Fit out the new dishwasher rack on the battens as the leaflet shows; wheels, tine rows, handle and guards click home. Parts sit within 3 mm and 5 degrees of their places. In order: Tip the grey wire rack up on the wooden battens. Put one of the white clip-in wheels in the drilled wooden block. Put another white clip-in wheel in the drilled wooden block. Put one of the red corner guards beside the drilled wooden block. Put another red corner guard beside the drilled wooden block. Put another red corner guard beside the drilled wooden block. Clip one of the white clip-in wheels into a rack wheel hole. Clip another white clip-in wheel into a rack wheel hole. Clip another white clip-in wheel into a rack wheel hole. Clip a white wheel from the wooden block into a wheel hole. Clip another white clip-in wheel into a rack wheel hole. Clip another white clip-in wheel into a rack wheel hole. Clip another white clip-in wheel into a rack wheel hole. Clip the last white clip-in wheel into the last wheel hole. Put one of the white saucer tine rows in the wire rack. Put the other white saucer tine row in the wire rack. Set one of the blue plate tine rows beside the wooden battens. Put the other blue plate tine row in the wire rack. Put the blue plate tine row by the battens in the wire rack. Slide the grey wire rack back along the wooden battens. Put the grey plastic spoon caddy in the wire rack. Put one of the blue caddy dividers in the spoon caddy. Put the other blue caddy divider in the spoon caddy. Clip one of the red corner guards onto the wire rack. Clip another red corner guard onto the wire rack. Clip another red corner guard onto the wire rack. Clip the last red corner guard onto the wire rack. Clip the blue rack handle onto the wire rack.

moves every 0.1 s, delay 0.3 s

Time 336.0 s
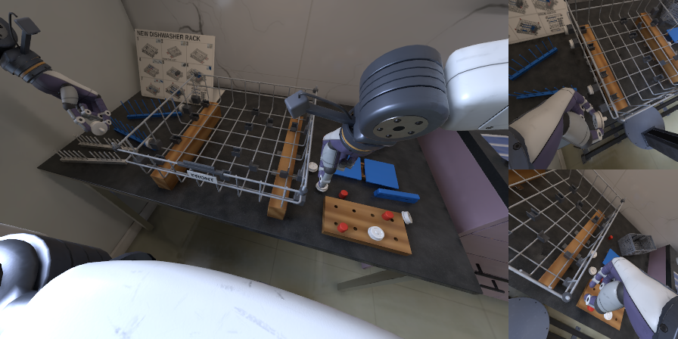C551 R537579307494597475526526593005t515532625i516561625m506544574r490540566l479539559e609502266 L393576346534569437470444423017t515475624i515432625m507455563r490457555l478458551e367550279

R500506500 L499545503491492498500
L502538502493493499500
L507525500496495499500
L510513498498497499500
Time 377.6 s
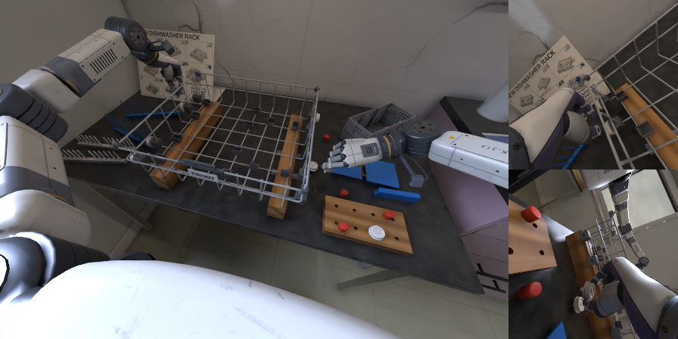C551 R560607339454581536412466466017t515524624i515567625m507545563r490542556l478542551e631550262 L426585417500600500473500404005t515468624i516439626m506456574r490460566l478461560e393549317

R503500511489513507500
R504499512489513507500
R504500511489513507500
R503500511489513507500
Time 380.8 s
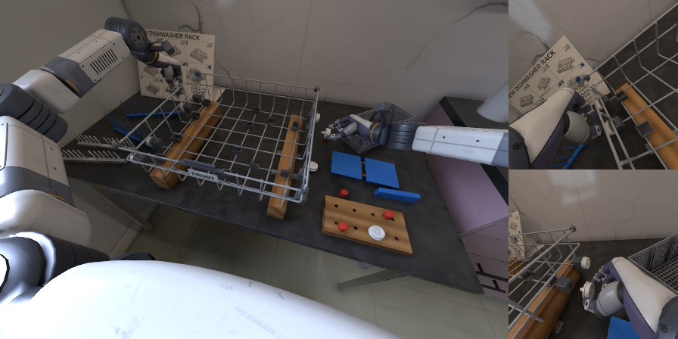C551 R569606377426564521526498597017t515524624i515567625m507545563r490542556l478542551e620537275 L426585417500600500473500404005t515468624i516439626m506456574r490460566l478461560e393549317

hold
hold
hold
hold
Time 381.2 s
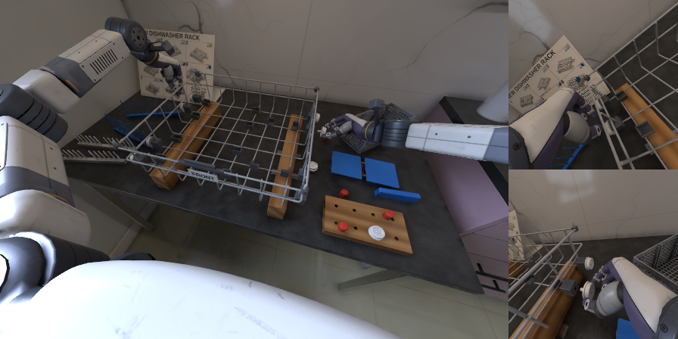C551 R566606379426564521527500596017t515524624i515567625m507545563r490542556l478542551e618537277 L426585417500600500473500404005t515468624i516439626m506456574r490460566l478461560e393549317

R498499500 L501500500
R497499500500501499500 L502500499
R496499500 L504500499
R495500500499500499500 L505501499
R494500501499500499500 L505501499
R494500502 L503500499
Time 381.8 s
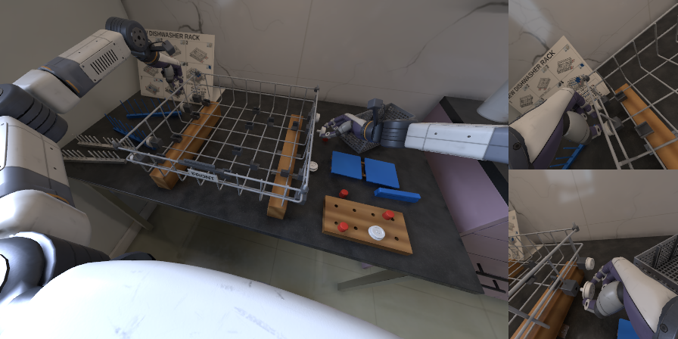C551 R565605379427565522528499596017t515524624i515567625m507545563r490542556l478542551e618536277 L426585417500600500473500404005t515468624i516439626m506456574r490460566l478461560e393549317

R494500502500500499500
R494500501
R493499501
R493500502 Li500500499
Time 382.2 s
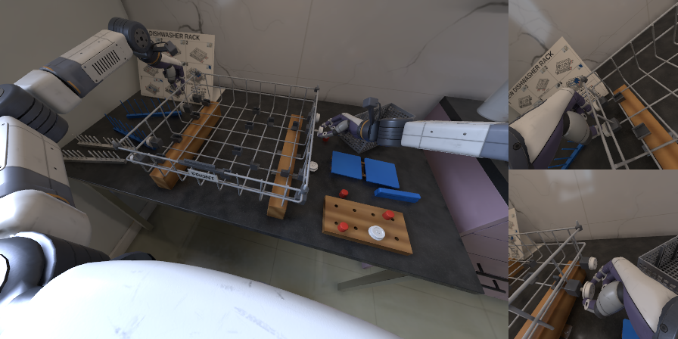C551 R562605379428566521528500596017t515524624i515567625m507545563r490542556l478542551e617535278 L428586417500600500473500404005t515468624i516439626m506456574r490460566l478461560e393549317

R494500502
R496500501
L501500500
hold
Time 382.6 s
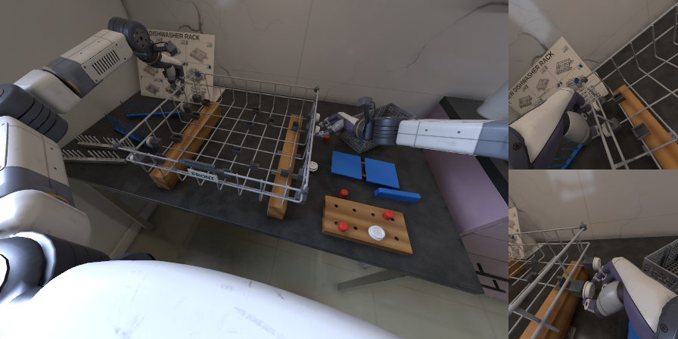C551 R560605380428566521528500596017t515525624i515568625m507545563r490542556l478542551e616535280 L428586417500600500474500404005t515468624i516439625m506456574r490460566l478461560e393549317

Li499499500
Li499499501
Rt500511497i502489497
R499500499t500504499i501496499
R499500498t500499500i500501500
Rt500496500i500503500
Rt500494500i500504500
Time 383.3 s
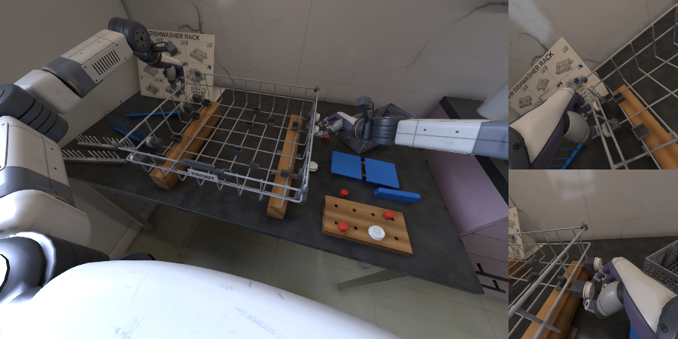C551 R559605380428566521528500596017t514525624i515568625m507545563r490542556l478542551e615535280 L428586417500600500474500404006t515468624i515438626m506456574r490460566l478461560e393549317

Rt501493500i501506500m500499505r500500503l501498502
Rt501496500i501505500m500498507r500499504l501498503
Ri500502500m500498507r500498507l500498506 Li500500499
R501500500m499500506l500499505 L500500500
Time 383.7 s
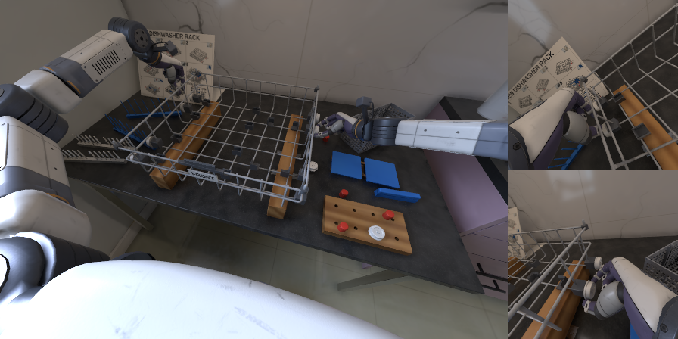C551 R559605380428566521528500596024t514520624i514573625m507545563r490542556l478542551e616535280 L428586417500600500473500404006t515468624i515438626m506456574r490460566l478461560e393549317

R504500499m499500504r500499505
R506500498m500500503r500500502l501500502
R508500496m500500502r500500502l501500502
R509500494
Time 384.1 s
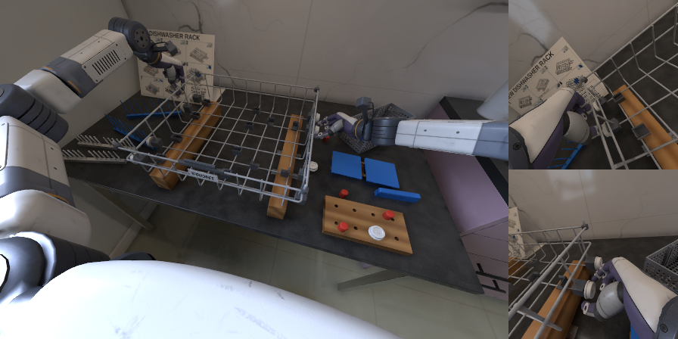C551 R559605379428566521528500596027t515518624i515576625m506543571r490540563l478539557e616535280 L428586417500600500473500404005t515468624i515439625m506456574r490460566l478461560e393549317

R505500490
R499500487i500499500 Li500499501
R497500488t500510499i501489498m500500499r500500499l500500499
R496500491t500503500i500497500m500501500r501500500l500501500
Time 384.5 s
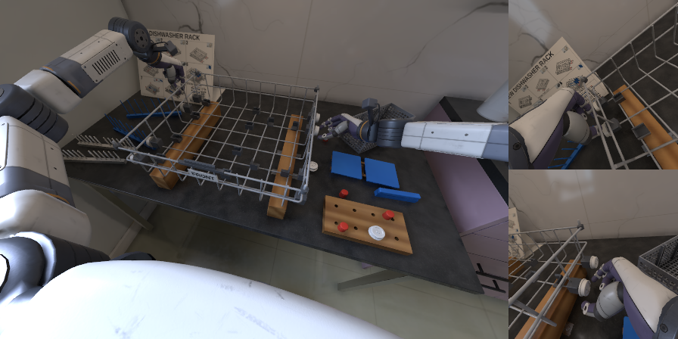C551 R562605378428566521528500596027t515518624i515576625m506543574r490540566l479539559e617535278 L428586417500600500473500404005t515468624i515439625m506456574r490460566l478461560e393549317

R496501496t501515497i502486497m500500499r500500499l500500499
R496501499t500497501i500503501m500500501r500500501l500500501 L501500500i500501500
R495500500t500496501 L503500499
R493500500i499508502 L505500498
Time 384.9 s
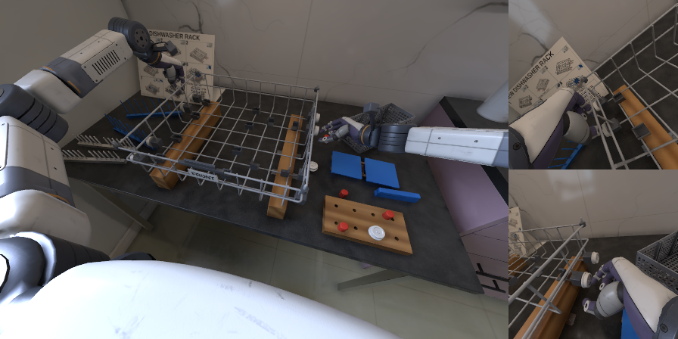C551 R561605373428566521528499596019t515523624i515571625m506544574r490540566l479539559e621535274 L428586417500600500473500404006t515468624i515438626m506456574r490460566l478461560e393549317

R490500500i499507501 L508500498
R487500500i500507501 L512500498e501496500
R484500500 L514500497i500502499
R481500500i501507501 L516501496t503501500i500503499
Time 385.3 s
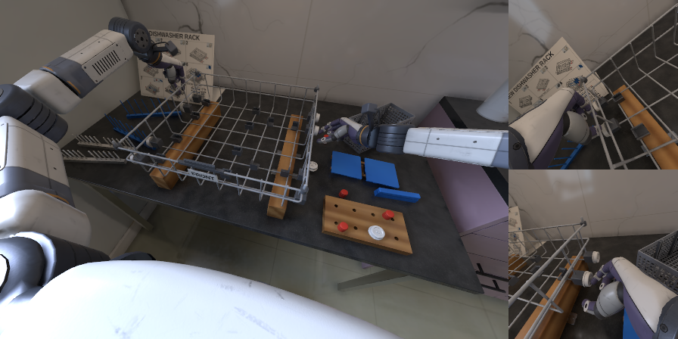C551 R560605373429566522529499596020t515521624i515570625m506543574r490540566l478539560e621536275 L428585416500600500474500403006t514467624i515437626m506456574r490460566l478461560e393549317

R479500500 L518501497
R479501500i501506501 L520501497t505502501i501505499
R479501501i502504501
Lt506502502i501506499
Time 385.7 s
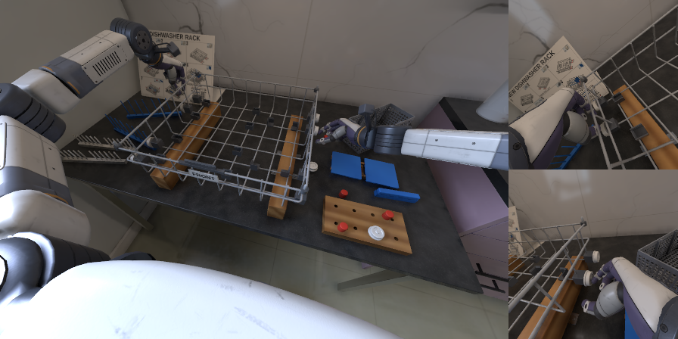C551 R559606372430567524532499595023t515521624i514573625m506543574r490540566l478539560e621536274 L428586416500600500476500403005t512466624i515436626m506456574r490460566l478461560e392549317

Ri503501502 Lt507502501
Ri503500502 Lt508502501i501507499
Ri504498502 Li501508498
R483502501i504497501 L519501498t509502500
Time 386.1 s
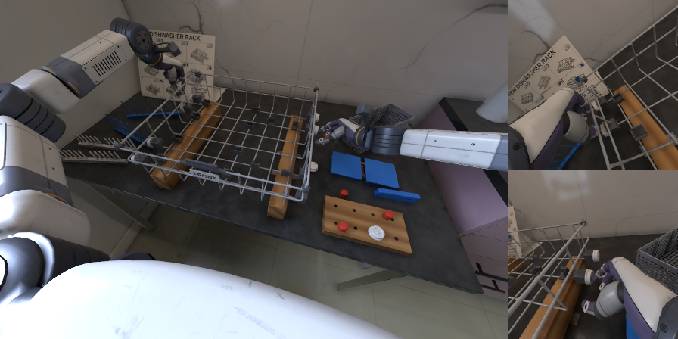C551 R559606372431567525533499594025t515520624i513577625m506543574r490540566l478539560e622537274 L429586416500600500478500403006t512467624i515436626m506456574r490460566l478461560e392549317

R486502501i504495501 L517501499t509502500i501508498
Ri505493501 L516501498t509502500i501508498
R486502500i505492501 Lt509502500
Ri505492500 Lt509501501
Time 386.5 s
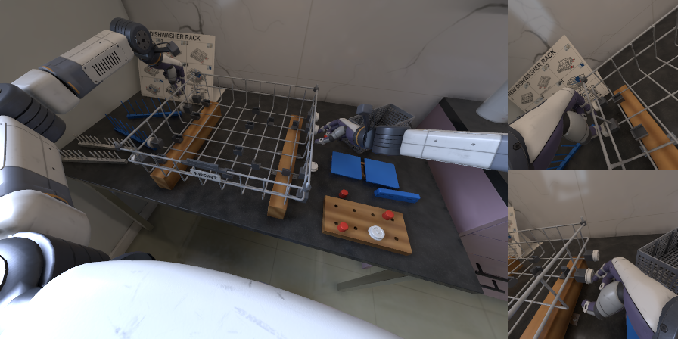C551 R559606372430567525533499594026t515520624i513579626m506543574r490540566l478539560e622537274 L428586416501600500477500403006t513468624i515437626m506456574r490460566l478461560e393549317

R501500500500500500500i505491500 L501500500500500500500
Ri506490499 Li501505499
R498500501i504491499 Lt507499500
R496501500 Li499497501
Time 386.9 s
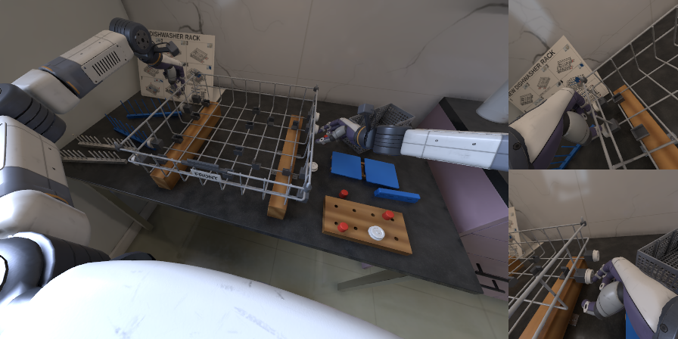C551 R559605373430567525532499595025t515520624i513578626m506543574r490540566l478539560e622537274 L428586416500600500476500403006t514469624i515440625m506456574r490460566l478461560e392549317

Lt504498499i499496501
Li499495501
Ri501497499 Li499496501
R497501500500497501500 L501500500t503499500i499497501
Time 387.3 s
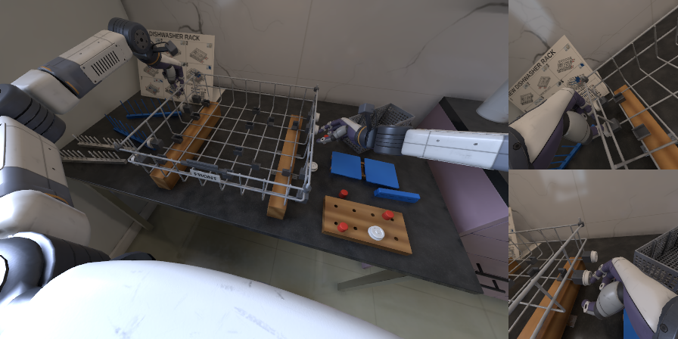C551 R560606373431567526534499594022t515520624i518572626m506543574r490540566l478539560e622537274 L428586416501600500477500403005t518469625i516443625m506456574r490460566l478461560e392549316

R499501501501495502500i500498499 L499500500500501501500t503499500i500498500
R502501502501493503500 L498501501i500499500
R505502502501493503500i500499500 L496501501500501501500t502499500
R505501502501495502500i499500501 L496501501t500499500i500501500
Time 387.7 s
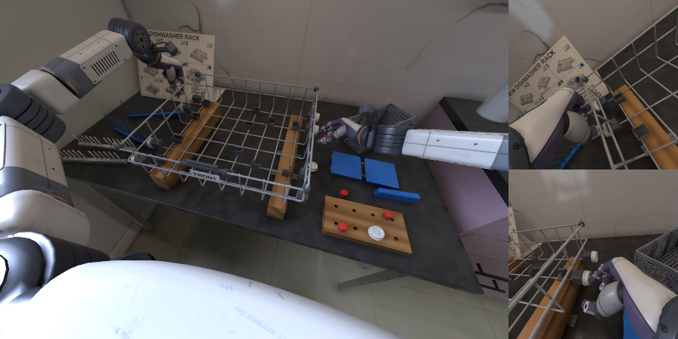C551 R560606373430567525533499594022t515520624i518571625m506543574r490540566l478539560e622537274 L428586416501600500476500403006t517468624i515439626m506456574r490460566l478461560e392549316

Ri498503501 Lt498499500i500501500
R501500500500499500500i498503500 Lt496500500
hold
hold
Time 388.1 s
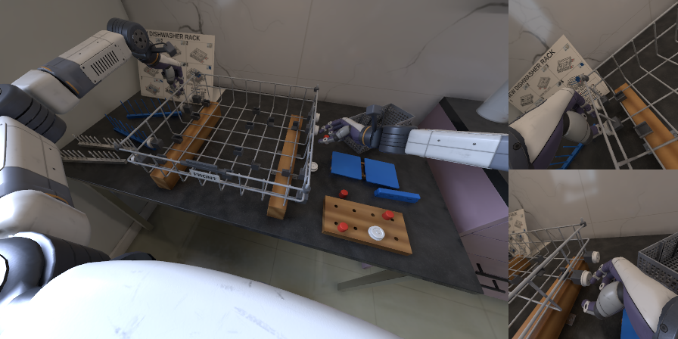C551 R562606373426564520524498597021t515520624i517570625m506543574r490540566l478539560e621538274 L426586416499600500475500403005t519467624i516439626m506456574r490460566l478461560e392549316

hold
R500500503t500497500i500503500
R500500506
R500500510
R500500512
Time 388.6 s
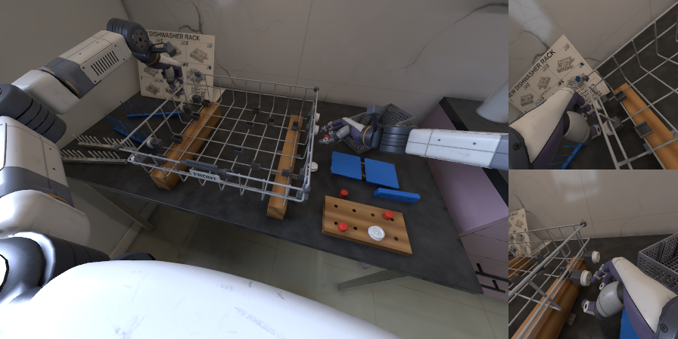C551 R562606373426564519524499597022t515520624i515573625m506543574r490540566l478539560e621538274 L426586417499600500475500403004t516467624i516439626m506456574r490460566l478461560e392549317

R499500512
R497501511
R494500508
R493500504
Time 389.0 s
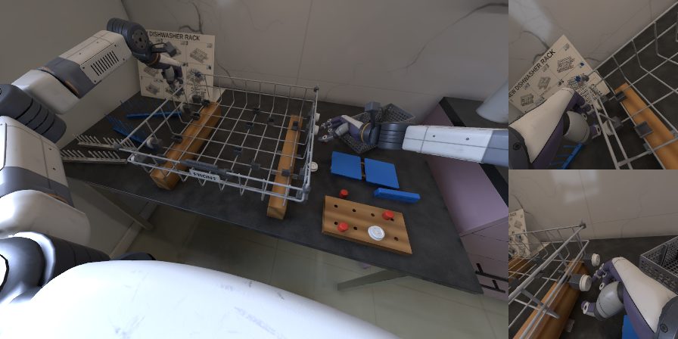C551 R562606376426564519524498597026t515518624i515576625m506543574r490540566l478539560e619537277 L426586417499600500475500403004t515467624i516439626m506456574r490460566l478461560e392549317

R494500502
R495500501
hold
hold
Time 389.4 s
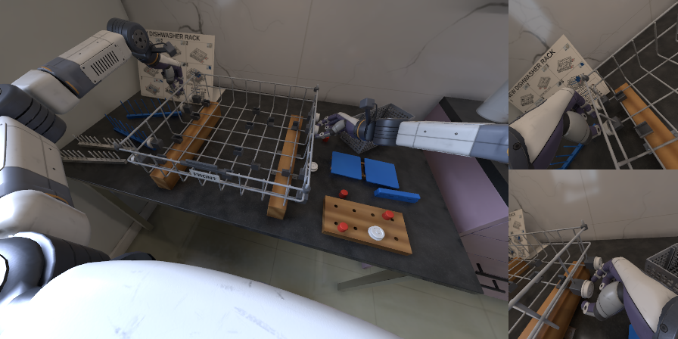C551 R560606381426564519524499597027t515518624i515576625m506543574r490540566l478539560e616537280 L426586416499600500475500403004t515467624i516439626m506456574r490460566l478461560e392549316

Rt500506500i499496500
hold
Rt500506500i500496500
Rt500505500i501500500
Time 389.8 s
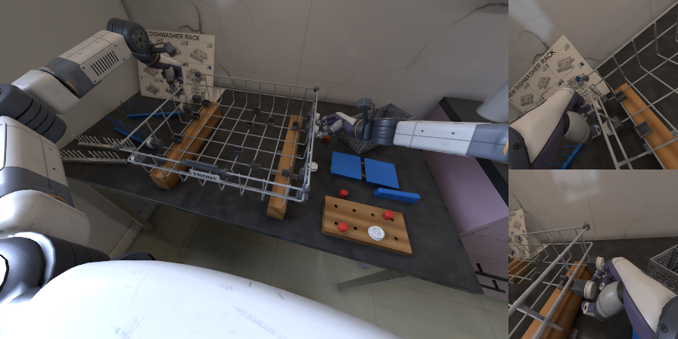C551 R558606381426564519524499597027t515518624i515576625m506543574r490540566l478539560e615538281 L426586417499600500475500403004t515467624i516439626m506456574r490460566l478461560e392549317

Rt500504500i500501500
Rt500501500i500497500
Rt500505499i500492499m500500498r500500498l501500498
Rt501507498i501491499m500500497r500500497l501500497
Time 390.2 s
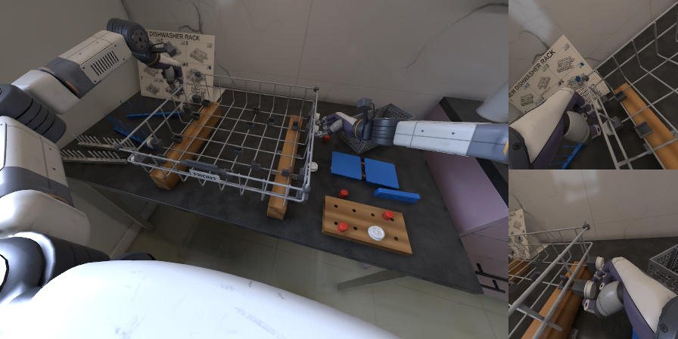C551 R558606381426564519524498597019t515524625i515574625m506543574r490540566l478539560e615538281 L426586417499600500475500403004t515467624i516439626m506456574r490460566l478461560e392549317

Rt501508498i501491499m500500497r500500497
Rt501508498m500500497r500500497l501500497
Rm500500497r500500497
R500500500i501492498m500500497r500500497l500500498
R502500499i501491498m500500497r500500497l500500498
R503500499t501508498m500500497l500500498
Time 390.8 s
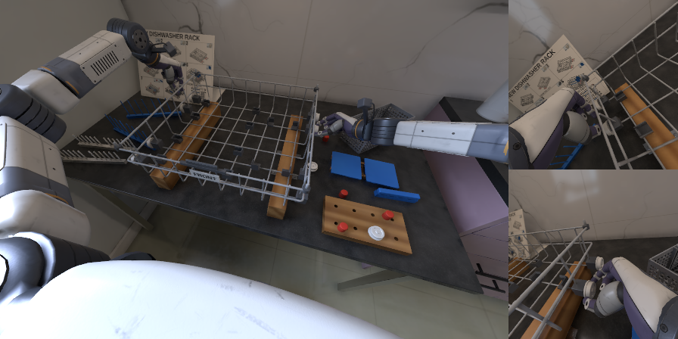C551 R559606381426564519524498597017t515526624i515572626m506543571r490540564l479539557e615538281 L426586417499600500475500403004t515467624i516439626m506456574r490460566l478461560e392549317

R503500499m500500497r500501497l500501498
R503500499t500508498m500500497l500501498
Rt500510498i501490498
Rt500511497i501488497m500501498r500501499l500501499
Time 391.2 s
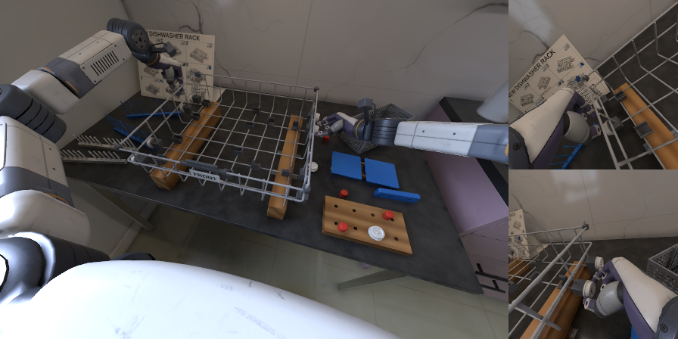C551 R559606381426564519524499597016t516527624i515571625m506543567r490540560l479539554e616538280 L426586416499600500475500403004t515467624i516439626m506456574r490460566l478461560e392549316

Rt500513497i502486497l500501499
Rt500510498i501489498 L500499500
Rt500503499i500496499 L500496500
R502500500t500499500i500501500m500499501r500499500l500499501 L499491500
R501500500t500497500i500503500 L498484500
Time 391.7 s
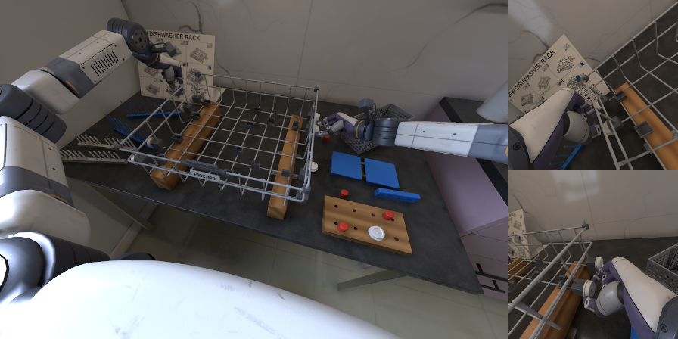C551 R559606380426564519524498597015t516527624i516571625m506544563r490541557l478541552e616538280 L426586416499600500475500403004t515467624i516439626m506456574r490460566l478461560e392549316

R500500500t500495500i500505500 L497477500
R499500500 L497472501
R498500500t500495500i500501500m500500503r500500502l501500502 L498472501
R499500500m500500506r500500504l501498503 L499477500
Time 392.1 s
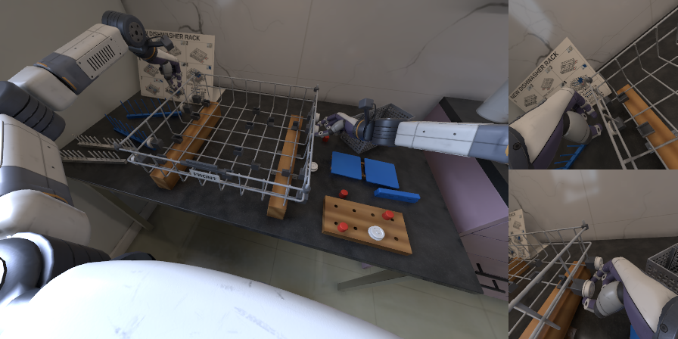C551 R559606381426564519524498597018t516525624i515573625m506544564r491540557l478540552e616538280 L425581417499600500475500403004t515467624i516439626m506456574r490460566l478461560e392548317

R502500499t499497500m500500506r500499504l501499505 L499484500
R508499497m500500506r499501504 L500492500
R513497496m500500504r499501503l500500503
R517492496501499500500i500501500m500500503r500501503
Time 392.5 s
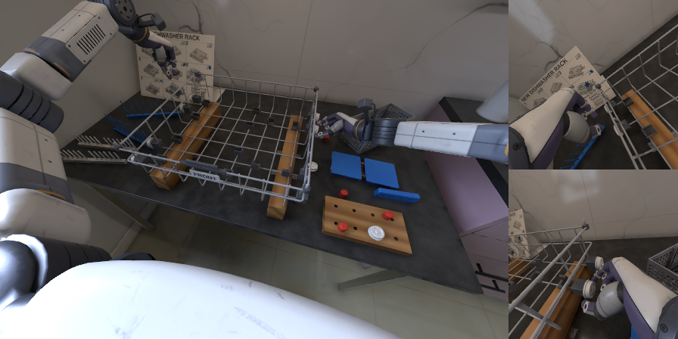C551 R559606381426564519524499597024t516520624i515575625m506543567r491540559l479540554e615538281 L424571417499600500475500403004t515467624i516439626m506456574r490460566l478461560e394544318

R518486495502498500500t500495500i500505500r500500502l500500502
R514482495504496498500r500500502
R508481496506494497500m500500501
R500480498508491496500
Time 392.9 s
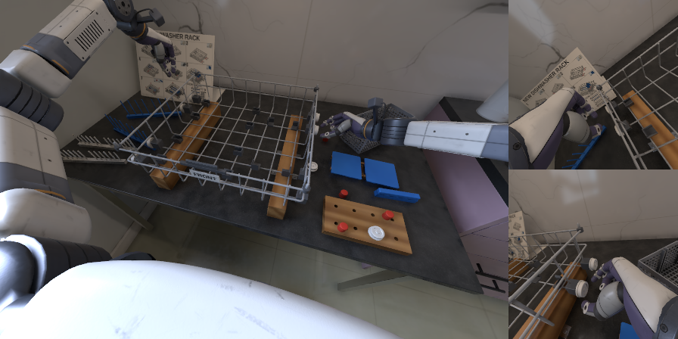C551 R565604379425564519523497597026t515518624i515576625m506543573r490541564l479539558e617536278 L424569417499600500475500403004t515467624i516439626m506456574r490460566l478461560e395543318

R496480499511488495500
R494480499512487495500
R494481498512487495500
R494481499512487495500
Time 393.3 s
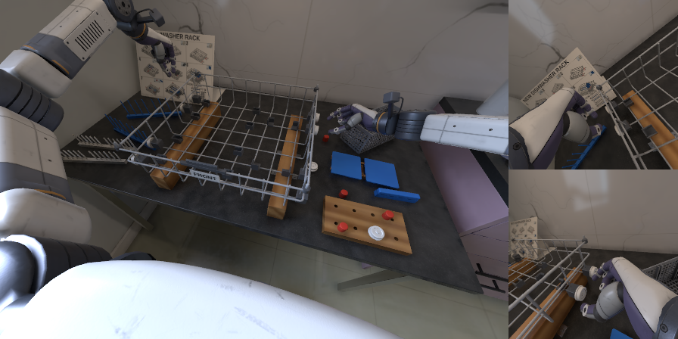C551 R567595377427566518512487598033t515514624i515580625m506543574r490541566l479539560e620533274 L424569417499600500475500403004t515467624i516439626m506456574r490460566l478461560e395543318

R493481499511487495500
R493481499511487495500
R493481499512488495500
R493481498512487496500
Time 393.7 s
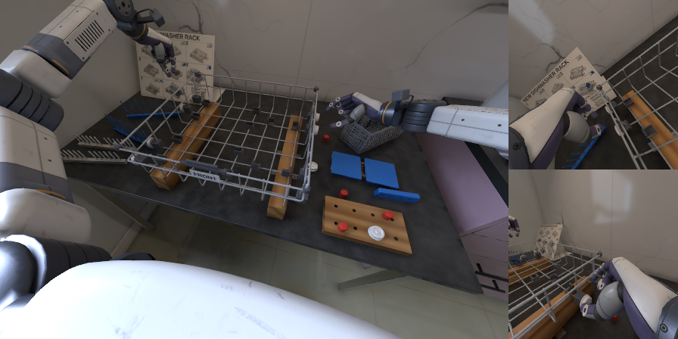C551 R565587377429568516491469595033t515514624i515580625m506543574r490541566l479539560e621534273 L424569417499600500475500403004t515467624i516439626m506456574r490460566l478461560e395543318

R494481498512487495500
R494481499512487495500
R493480499511488495500
R493481498511487495500
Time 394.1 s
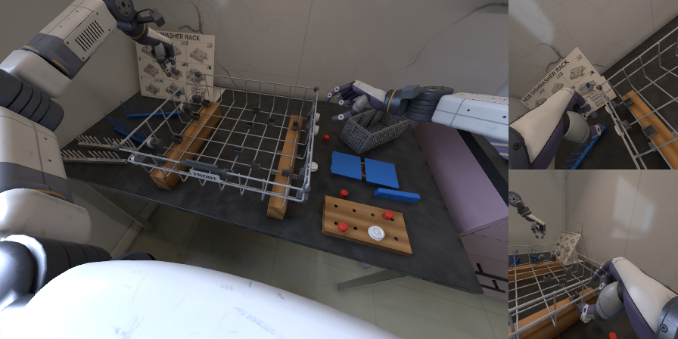C551 R562579376431571515471454584033t515514624i515580625m506543574r490541566l479539560e621534274 L424569417499600500475500403004t515467624i516439626m506456574r490460566l478461560e395543318

R493480498512487495500
R494481499511487495500
R493481499511487495500
R492482498512487495500
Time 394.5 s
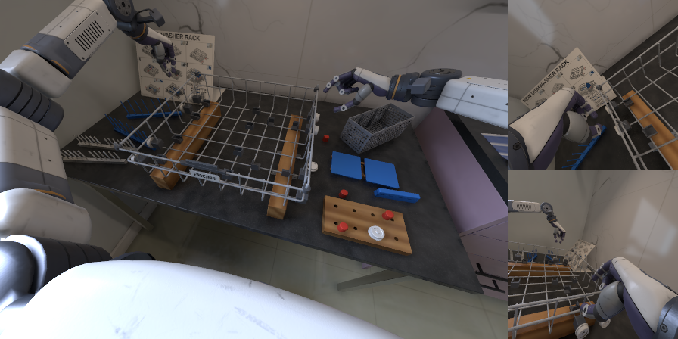C551 R559571375434574514452444568033t515514624i515580625m506543574r490541566l479539560e619533276 L424569417499600500475500403004t515467624i516439626m506456574r490460566l478461560e395543318

R491484498512488496500
R488489497511488496500
R485494496511487495500
R482497496512487495500
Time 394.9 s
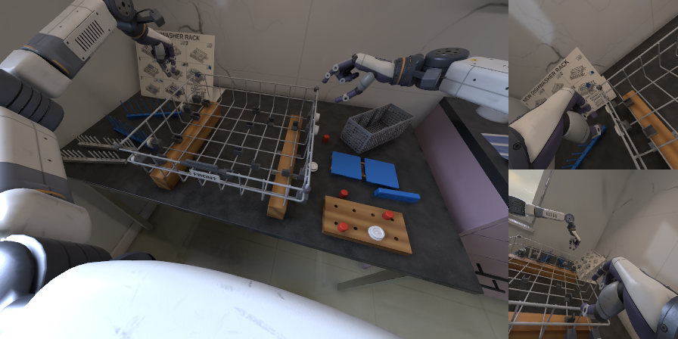C551 R556563375437576516437438546033t515514624i515580625m506543574r490541566l479539560e616532279 L425569417499600500475500403004t515467624i516439626m506456574r490460566l478461560e395543318

R481499496512487495500
R481500495511488495500
R483499495510489495500
R487500496507492497500
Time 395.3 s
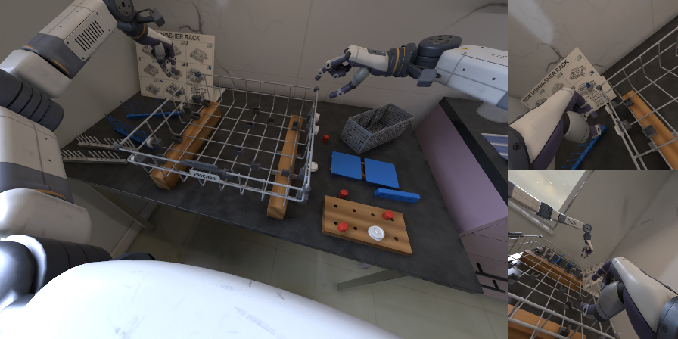C551 R550560373439578517426437522033t515514624i515580625m506543574r490541566l479539560e612532283 L424569417499600500475500403004t515467624i516439626m506456574r490460566l478461560e395543318

R492500498505495498500
R496500499
hold
R500500500
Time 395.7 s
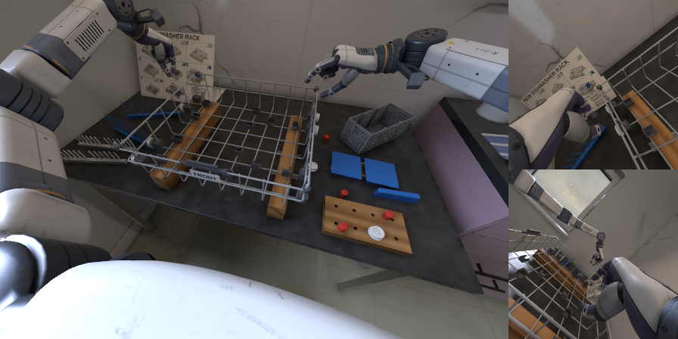C551 R543560371441579519420440503033t515514624i515580625m506543574r490541566l479539560e608532286 L425569417499600500475500403004t515467624i516439626m506456574r490460566l478461560e395543318

hold
hold
B500494504
B500483510
B500470517
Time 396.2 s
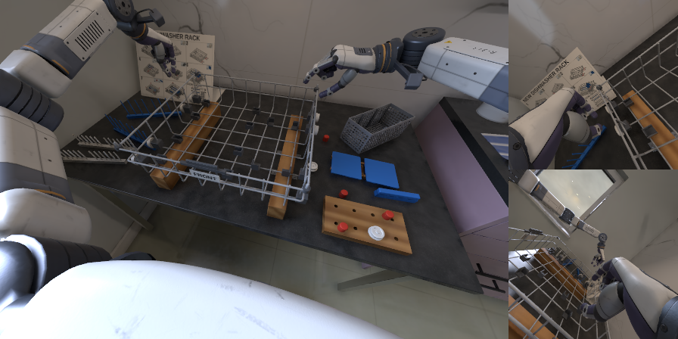C551 R543560371442579519420440501033t515514624i515580625m506543574r490541566l479539560e607532286 L424569417499600500475500403004t515467624i516439626m506456574r490460566l478461560e395543318

B500459523
B499449529
L501499500 B498442533
B496439535
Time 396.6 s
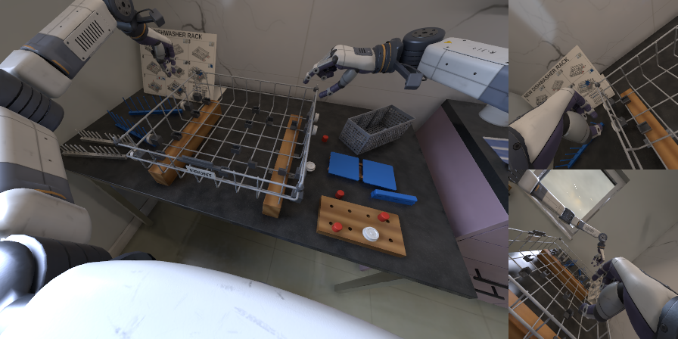C551 R543560371442579519420441501033t515514624i515580625m506543574r490541566l479539560e606532286 L425570417500600500475500403004t515467624i516439626m506456574r490460566l478461560e394543320

B494437536
B493438536
B492442534
B491448530
